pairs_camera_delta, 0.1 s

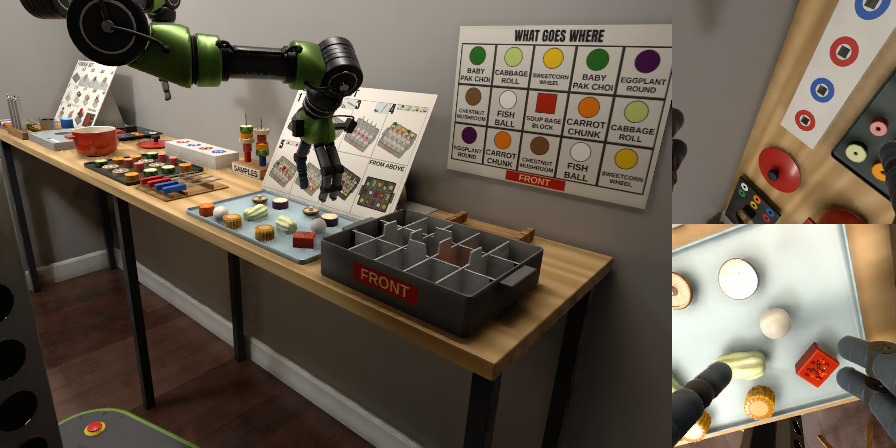R -39 -71 962, -1 94 35, 55 29 -78, 71, tips 0 -44 145, 12 44 146, -12 43 146. L -463 -431 1493, 15 61 77, -37 76 -53, 126, tips 0 75 145, 12 -74 147, -12 -74 147. Base. Camera 369, 1 -94 -35

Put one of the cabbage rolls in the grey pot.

R: position x=-50 y=+22 z=+25 rotation rx=+0.0 ry=-5.8 rz=-2.1 grip=+1 thumb thumb_x=+0 thumb_y=+0 thumb_z=+0 index index_x=+0 index_y=+0 index_z=+0 middle middle_x=+0 middle_y=+0 middle_z=+0 | L: position x=+0 y=+0 z=+0 | base forward=+0 left=+0 turn_left=+0.0
